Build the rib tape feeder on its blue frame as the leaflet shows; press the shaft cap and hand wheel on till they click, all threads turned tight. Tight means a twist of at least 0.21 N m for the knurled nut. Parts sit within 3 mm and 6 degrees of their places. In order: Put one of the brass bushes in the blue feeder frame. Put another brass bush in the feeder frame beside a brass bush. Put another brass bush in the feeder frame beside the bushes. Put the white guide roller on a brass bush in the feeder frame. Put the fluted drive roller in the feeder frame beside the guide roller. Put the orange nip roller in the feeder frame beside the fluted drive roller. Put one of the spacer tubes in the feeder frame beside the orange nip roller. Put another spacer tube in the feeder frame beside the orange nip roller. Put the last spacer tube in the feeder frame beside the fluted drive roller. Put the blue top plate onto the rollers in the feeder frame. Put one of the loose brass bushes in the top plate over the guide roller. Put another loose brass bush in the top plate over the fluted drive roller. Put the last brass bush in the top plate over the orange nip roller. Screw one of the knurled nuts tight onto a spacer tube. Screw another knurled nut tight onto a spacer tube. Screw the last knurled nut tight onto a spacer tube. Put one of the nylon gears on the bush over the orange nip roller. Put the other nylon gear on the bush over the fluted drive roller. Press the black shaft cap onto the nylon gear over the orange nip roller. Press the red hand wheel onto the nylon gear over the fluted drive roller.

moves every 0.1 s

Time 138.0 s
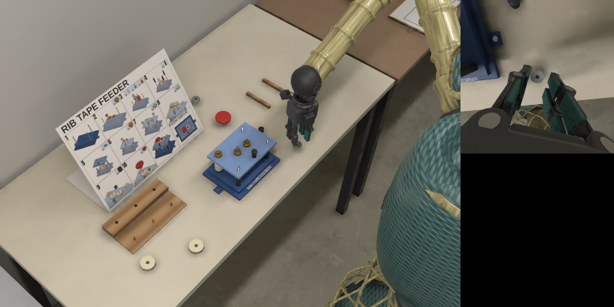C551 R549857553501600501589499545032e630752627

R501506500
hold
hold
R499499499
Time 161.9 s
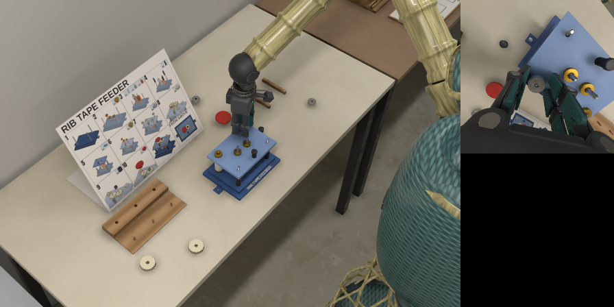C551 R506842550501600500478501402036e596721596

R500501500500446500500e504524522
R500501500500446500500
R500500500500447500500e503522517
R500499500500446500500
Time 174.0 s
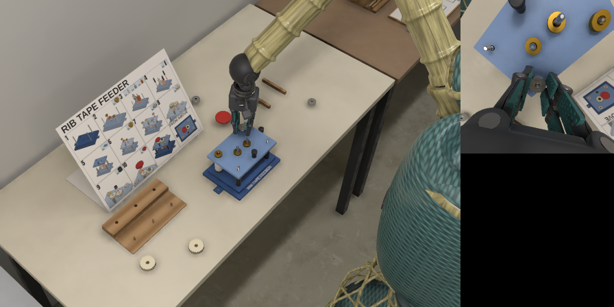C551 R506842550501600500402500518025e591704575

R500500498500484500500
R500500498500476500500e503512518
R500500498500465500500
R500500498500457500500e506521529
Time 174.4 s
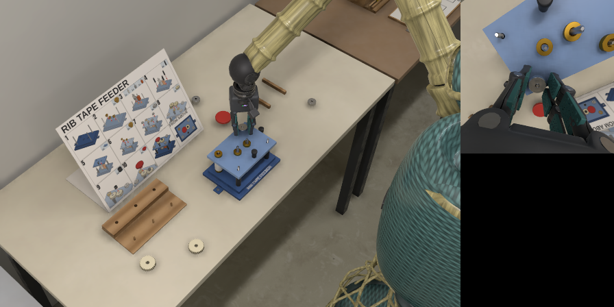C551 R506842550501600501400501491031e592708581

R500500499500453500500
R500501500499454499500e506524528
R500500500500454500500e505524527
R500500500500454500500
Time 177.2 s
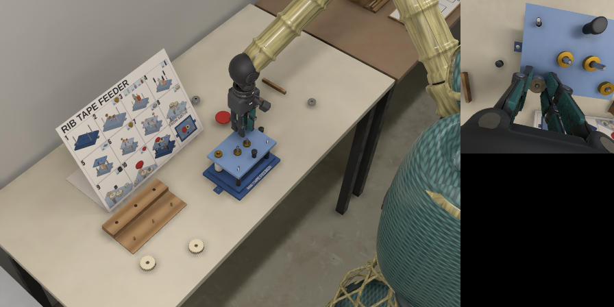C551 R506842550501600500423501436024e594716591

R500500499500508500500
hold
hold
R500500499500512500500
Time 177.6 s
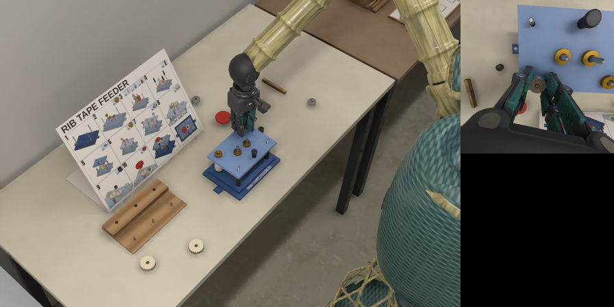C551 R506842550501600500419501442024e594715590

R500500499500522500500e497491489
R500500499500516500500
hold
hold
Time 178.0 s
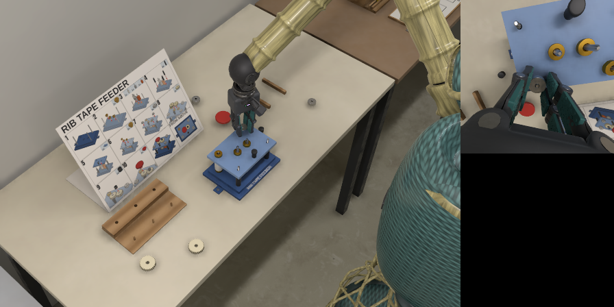C551 R506842550501600500408501460024e593713587

R500500499500510500500
R500500499500518500500
R500500499500513500500
hold
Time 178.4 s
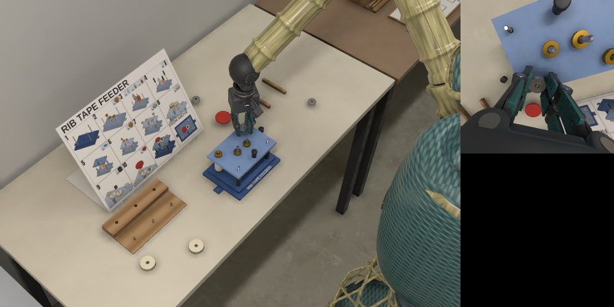C551 R506842550501600501403501475024e593710583

hold
R500500499500507500500
R500500499500512500500e499497495
R500500499500509500500
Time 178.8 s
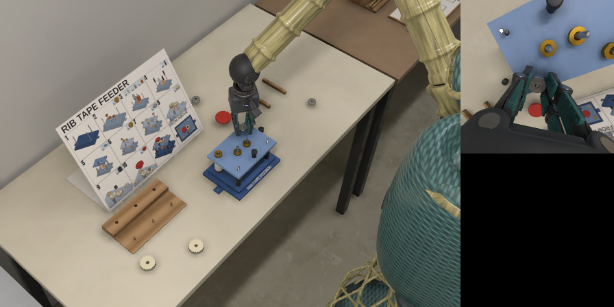C551 R506842550501600501401501484024e592709582

R500500499499504500500
hold
hold
R500499498500501500520
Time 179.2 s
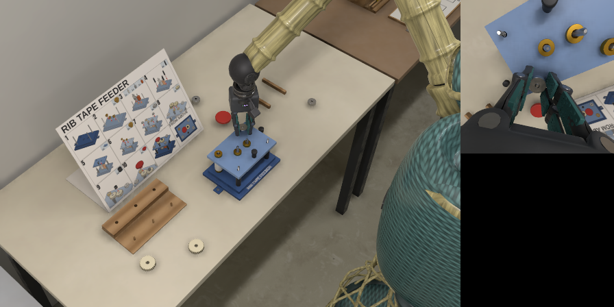C551 R506842550501600500401501487024e592709582

hold
R500498499
R500497500
R500491500
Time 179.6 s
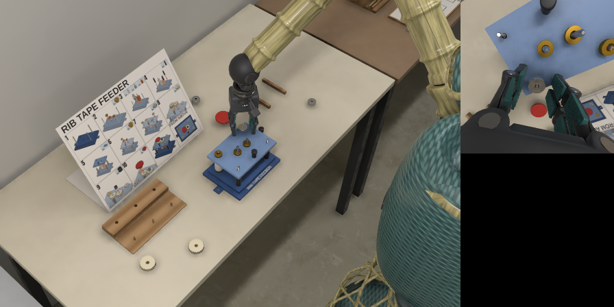C551 R506842550501600500401501487044e593709581

R500485500500499500500
R499486501500492500500
R498490503500485500500
R495493507500482500500e505510516
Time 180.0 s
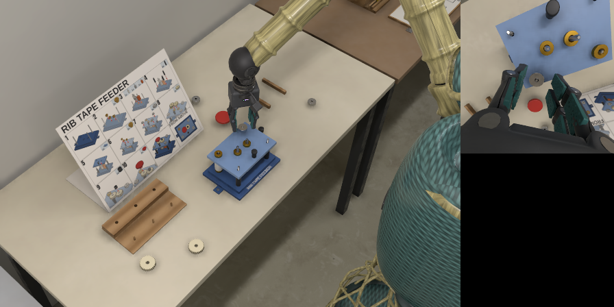C551 R505836550501600500403501476044e596708583

R493492510500481500500e505513518
R492491512500481500500e504513516
R490491513500481500500e503512514
R488492515500481500500e501513514
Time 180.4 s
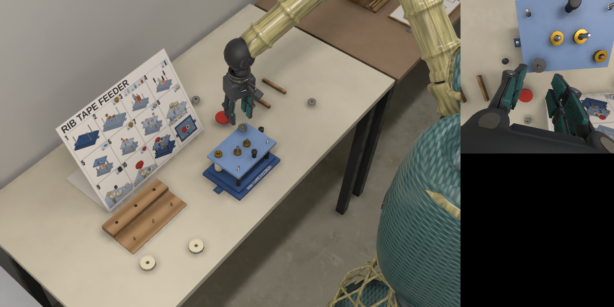C551 R502832555501600500414501449044e598713591

R487492516500481500500e501513514
R488491517501481500500e501513512
R487491518501481500500e500513512
R486492518500481500500e499513511
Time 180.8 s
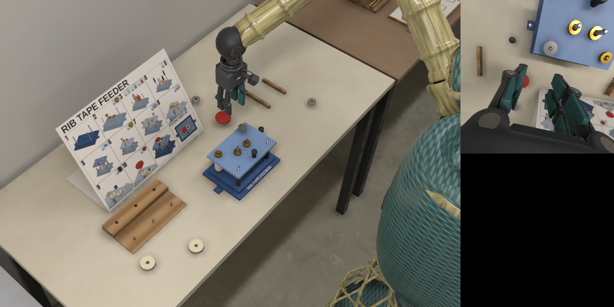C551 R497829561501600500430501429044e598719596

R486493519500481500500e499513510
R486492519500482500500e499513509
R486492519500482500500e497512508
R485492519501481500500e496512507
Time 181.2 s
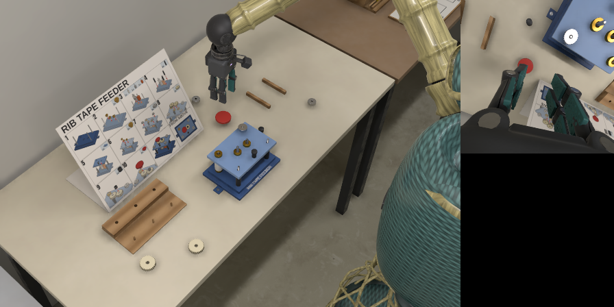C551 R490825570501600500453500412044e597725600

R485493520501481500500
R486493520500481500500
R486493520500481501500
R485494519501481501500
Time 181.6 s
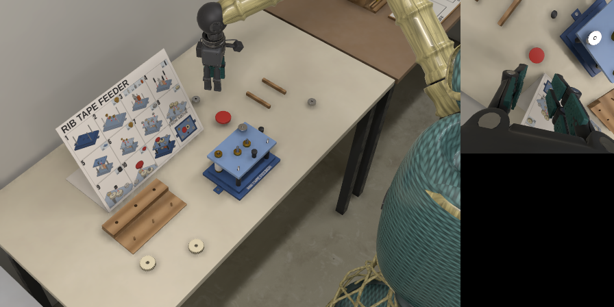C551 R483822580501600500484500401044e595730603

R485494519501481500500e493513505
R486494519500482500500
R486495520500482500500
R486495519501481500500
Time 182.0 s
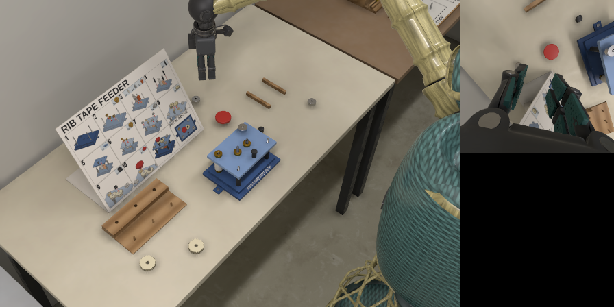C551 R477819588501600500513500401044e592736605

R486495517501481500500
R487496516500481500500e493512503
R489498516500481500500e493514504
R489498516500481501500
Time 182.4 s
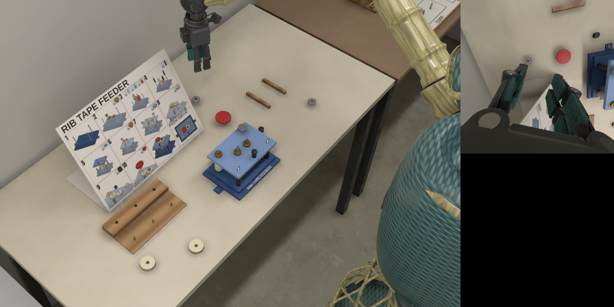C551 R471817595502600500538499407044e588741606

R490499514501481501500
R491500510501481500500
R493505508501482500500
R496517505500486500500e496513504
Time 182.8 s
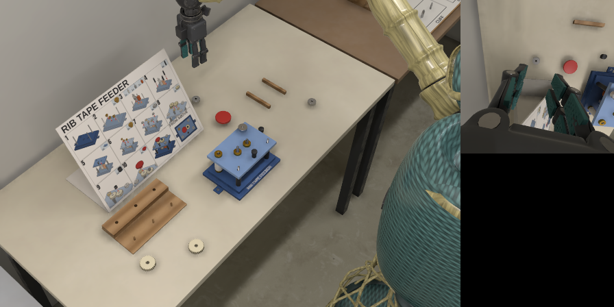C551 R467818601501600501565500424044e585745606

R499530502500491500500e497517507
R500544501500496500500e496520507
R500551499e495521506
R500554499e494524506
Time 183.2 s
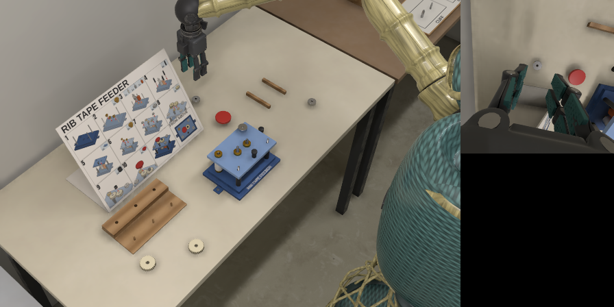C551 R467833602502600501572499430044e583753608

R500551500
R501543500
R501535499
R500522498
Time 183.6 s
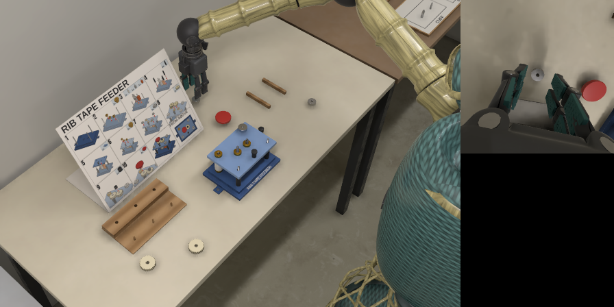C551 R466854602502600501571499430044e580761609

R500513499
R500505500
Re501504502
hold
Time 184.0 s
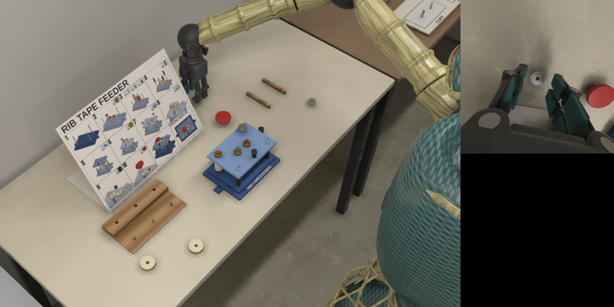C551 R466859602501600501571499430044e579763610

hold
R501506499
R501512499500499501500
R500515499
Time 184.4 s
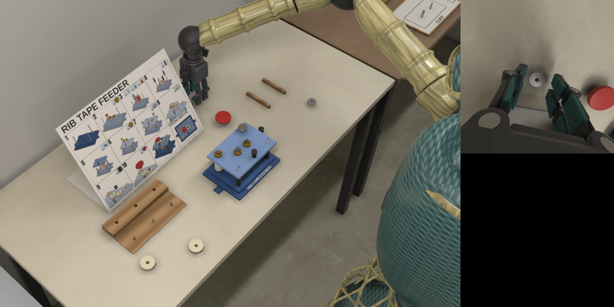C551 R467862601501600501572500430044e579764610

R500513500
R500509500
R500505499
R500502499
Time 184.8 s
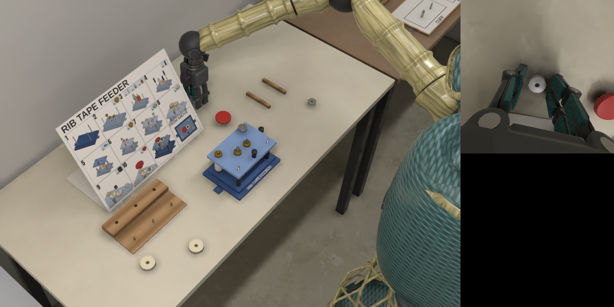C551 R467866601501600501572500431044e578766610

hold
hold
R500499500500500500470
hold
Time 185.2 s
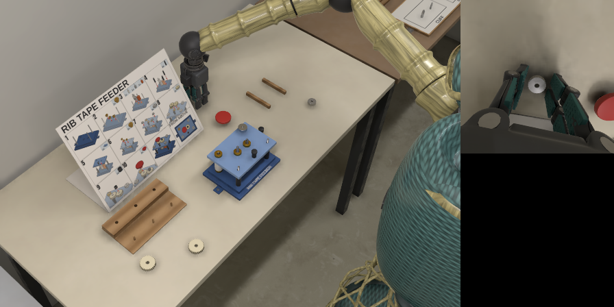C551 R467866602501600501572500431032e578766610

hold
R500500499
R500498499
R500491499
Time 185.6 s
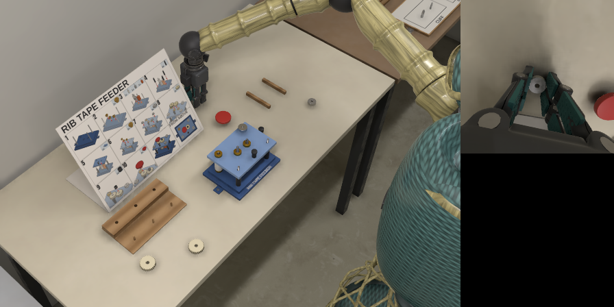C551 R467866601501600501572500431024e578766610

R500482500e504494501
R500470500e505489500
R500461500e506482498
R500453499e506479497
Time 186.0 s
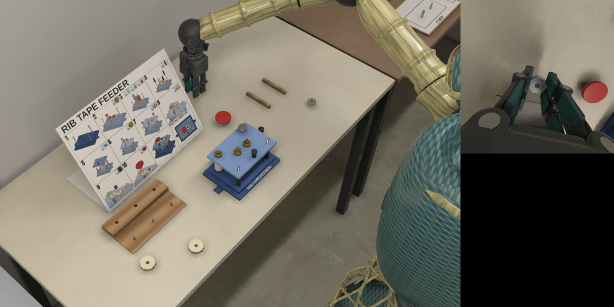C551 R467852602500600501572500431024e581761610

R500449499e507479497
R499447499e506478495
R500448499e506479495
R503452496500497499500e507481496
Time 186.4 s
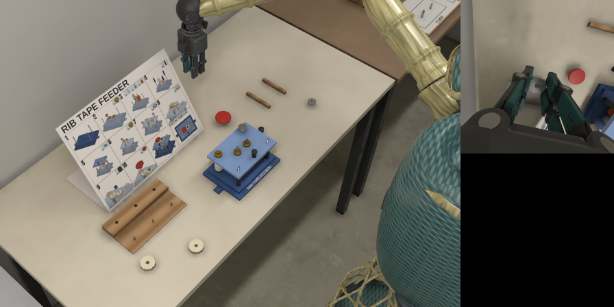C551 R467829601500600501572500431024e584751609

R508461491500494499500e510483498
R516476481500489500500e515485502
R525491471500485500500e520489507
R530498466500483499500e522493509
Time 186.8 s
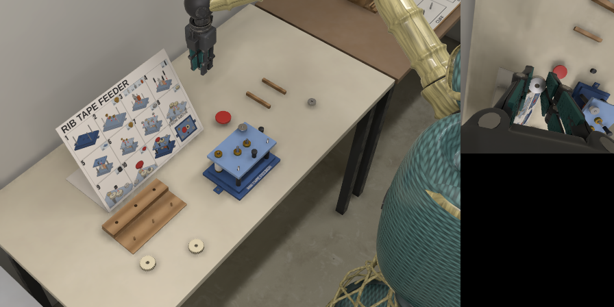C551 R475821592500600501584501445024e591745610

R531500465500482499500e521494508
R531502464499482499500e520495508
R531502463499482500500e518496507
R531504464499482500500e517498507
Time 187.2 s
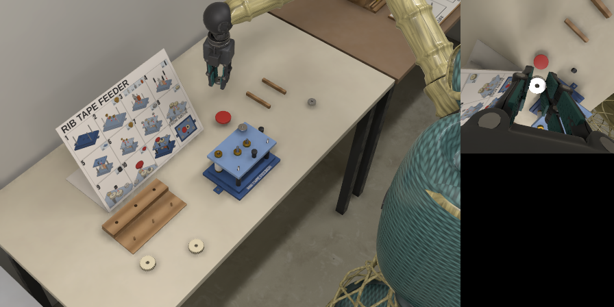C551 R489822577500600502595501470024e600742613

R532505464499482499500e515499506
R531504464499483499500e513499505
R531505463499483499500e511500505
R531506463500482499500e509501504
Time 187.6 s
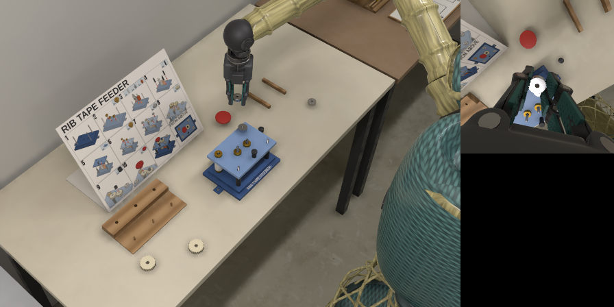C551 R501824563500600501600500493024e606741615

R531507465500482499500e508500503
R531508465499483500500e507501503
R530508465499483500500e505501503
R529509466499482499500e501502501
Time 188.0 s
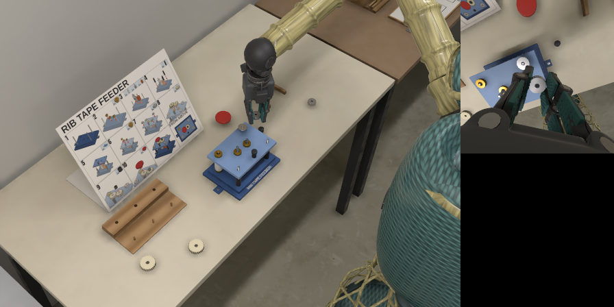C551 R517828546500600502597500523024e609741616

R526511469499482499500e499502501
R519513477499484499500e497505502
R512514486499487500500e496507502
R506514493500492500500e497507502
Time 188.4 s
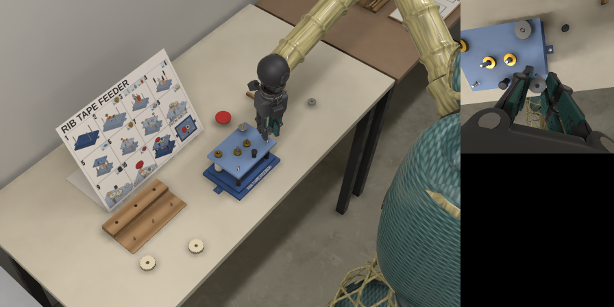C551 R524834538500600501590499543024e608743617

R502511498
hold
hold
hold
R499501500
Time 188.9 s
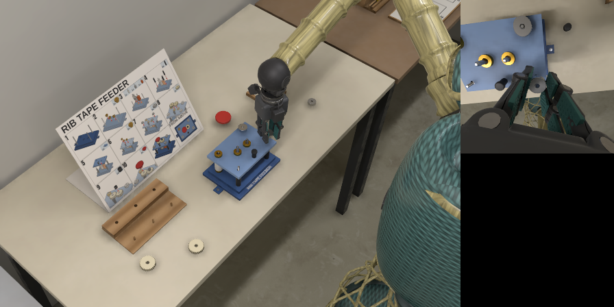C551 R524836538500600501590499544024e607744617

R499504499
R500505499
R501505499
R500506500
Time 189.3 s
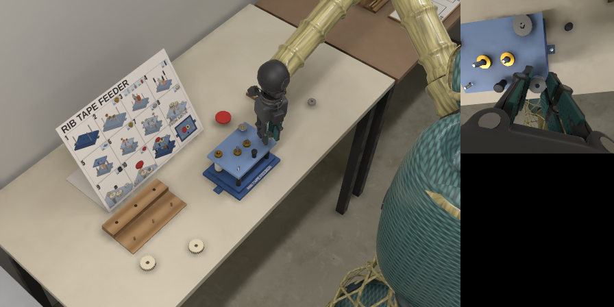C551 R524838538500600501590499544024e607745617

R500506500
R500506500
R500505499
R500505499
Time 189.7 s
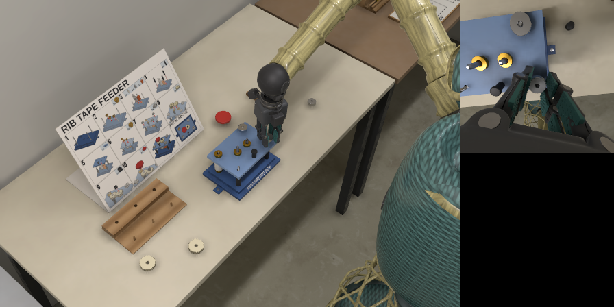C551 R524840538500600501590499544024e606745617

R500505499
R500504500
R500501500
R500499500
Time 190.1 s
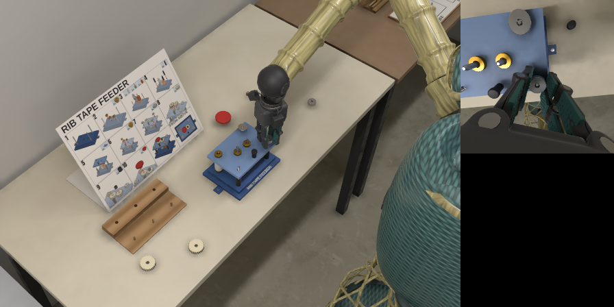C551 R524842538500600501590499544024e605746617

hold
hold
R500499500500522500500e500497499
R500499500500545500500
R500499500500553500500e499486493
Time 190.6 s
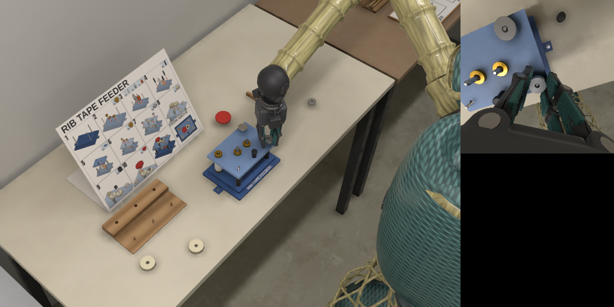C551 R524842538500600501597499523024e605744616

R500499500500553500500
R500499500499553500500e500485491
R500499499500552500500
R500499499500553500500e499484490
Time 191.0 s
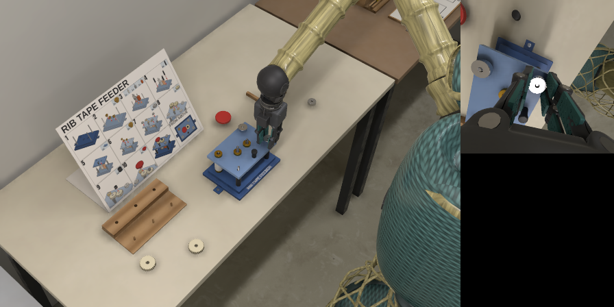C551 R524842538501600501578500438024e605737612

R500499499500553500500
R500499499500553500500e499482488
R500499499500552500500
R500499499500553500500e499481487
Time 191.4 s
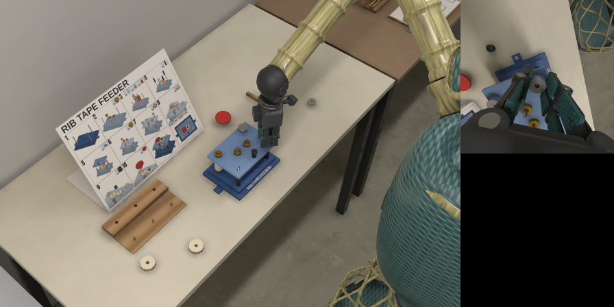C551 R524842538501600501510501401024e604729607

R500499499500553500500
R500499499499553500500e499479483
R500499499500553500500e498478481
R500499498500553500500
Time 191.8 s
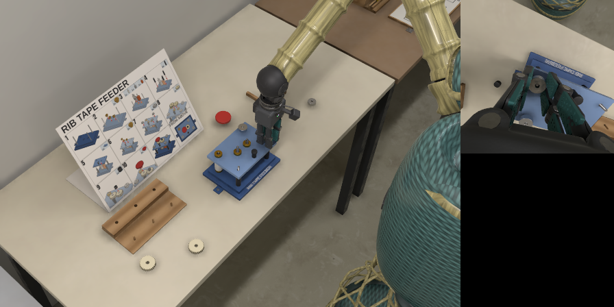C551 R524842538501600501435501424024e603720599

R500499498499553500500e497476477
R500499498499553500500
R500499498500552500500e496475472
R500499498500553500500
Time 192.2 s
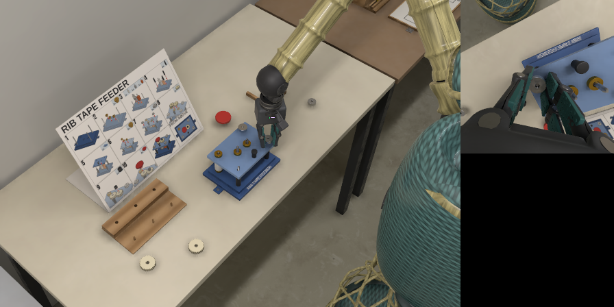C551 R524842538501600500401501485024e602709588

R500499498500549500500e495477469
R500499498500530500500
R500499498500510500500
hold
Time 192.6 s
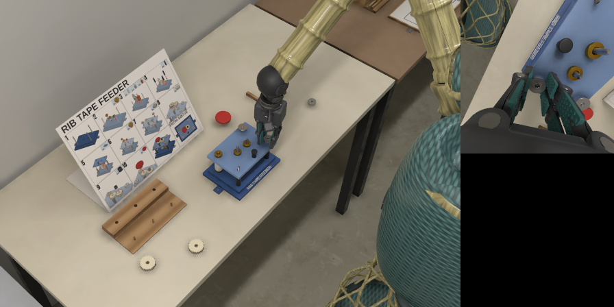C551 R524842538501600501409501541024e600702579

hold
R500499499500500500500
hold
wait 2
R500500500500500500500
